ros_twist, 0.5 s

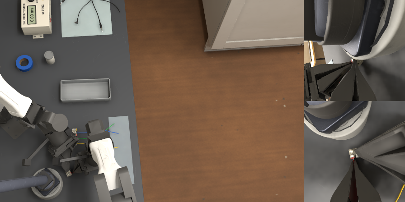R 96 -35 834, -31 13 -94, 40 92 0, 2. L 78 -8 842, -6 -81 -58, 2 58 -81, 0. Camera -23 -363 2364, 30 19 -93, 68 -73 7

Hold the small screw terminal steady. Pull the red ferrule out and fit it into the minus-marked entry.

right_twist: {linear: {x: 0.016, y: -0.005, z: 0.001}, angular: {x: 0.00, y: -0.01, z: -0.01}}
right_gripper: {position: 0.000}
left_twist: {linear: {x: 0.000, y: 0.000, z: 0.000}, angular: {x: 0.00, y: 0.00, z: 0.00}}
left_gripper: {position: 0.000}
